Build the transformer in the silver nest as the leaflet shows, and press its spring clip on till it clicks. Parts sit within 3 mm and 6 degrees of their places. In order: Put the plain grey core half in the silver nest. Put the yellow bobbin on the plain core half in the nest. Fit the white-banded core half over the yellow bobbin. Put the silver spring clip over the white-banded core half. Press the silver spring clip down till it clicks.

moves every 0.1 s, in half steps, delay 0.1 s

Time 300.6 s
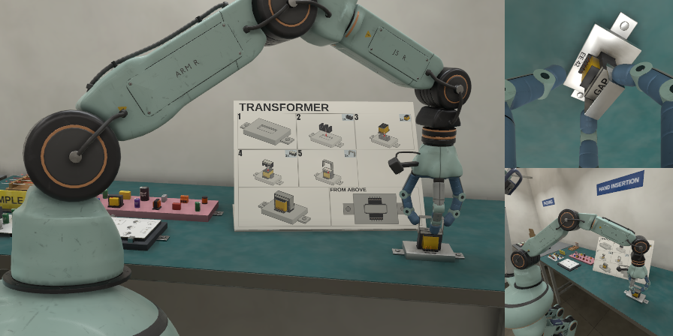C514 R585587499502600500518500598048t500468647i528516646m472516646e507491472

R500526500
R500518500
R500510500t500494500i497502499m503502499
Rt500489500i502505499m497505499
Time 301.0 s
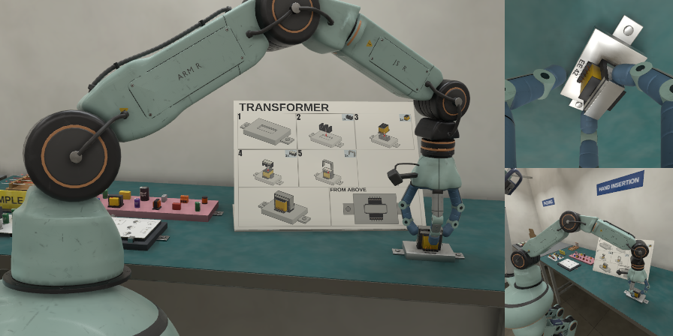C514 R585592499502600500518500598050t500467647i529516646m472517646e508493473

Ri504506499m496506499
Ri505506500m495505500
Ri505504500m495502500
Ri505500501m495500501
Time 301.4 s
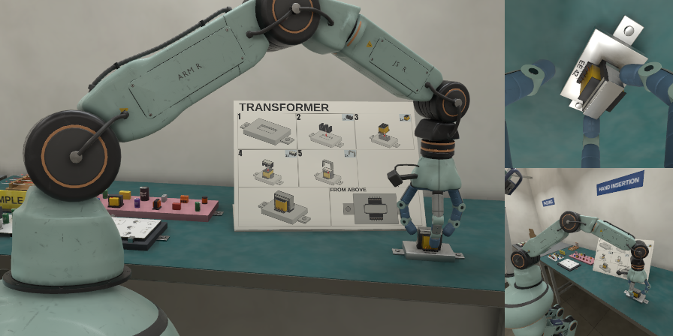C514 R585592499502600500518500598066t500458647i533522646m467522646e508493473

R500498500t500505500i499497501m500497501
R500488500t500504500i496495500m504496500
R500478500t500504500i497497500m503497500
R500476500t500512500i490494500m510494500
